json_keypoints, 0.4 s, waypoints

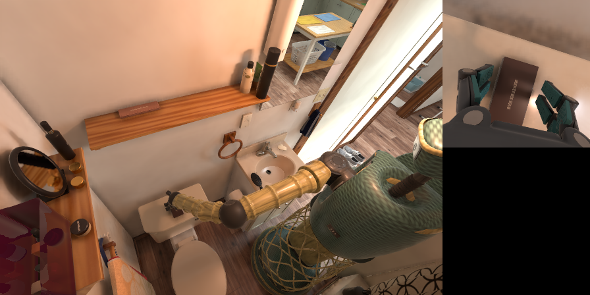R 745 -622 342, 0 -30 -95, -100 1 0, 92. Camera 854 -24 1720, -36 -51 -78, -88 46 10
{"arm": {"points": [745.0, -585.4, 456.7, 800.6, -622.0, 342.3, 689.0, -621.4, 342.3]}}

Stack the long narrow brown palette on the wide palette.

{"arm": {"points": [745.1, -545.1, 610.8, 793.5, -578.1, 497.2, 706.2, -586.3, 496.3]}}
